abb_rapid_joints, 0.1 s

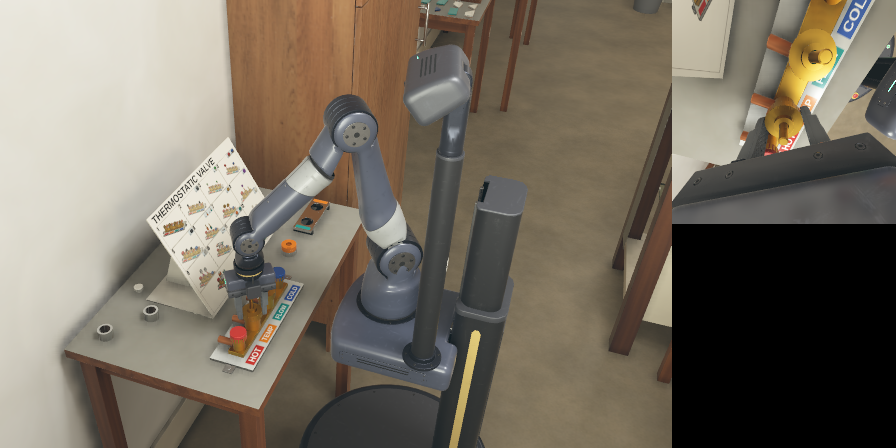R joints -33 24 109 0 47 85, 349 190 69, 0 0 -100, -79 -62 0, 47. Torso joints 485. Base. Camera -205 1280 1218, 25 -77 -59, -95 -32 3
MoveAbsJ [-33.2,24.0,109.2,0.0,46.9,85.1], vmax, fine, tool0;
g_MoveTo 47.1;
Set_torso [484.8];
Set_base [0.0,0.0,0.0];

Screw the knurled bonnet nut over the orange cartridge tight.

MoveAbsJ [-33.1,24.1,109.1,0.1,46.9,114.5], vmax, fine, tool0;
g_MoveTo 37.1;
Set_base [-0.1,-0.3,0.0];
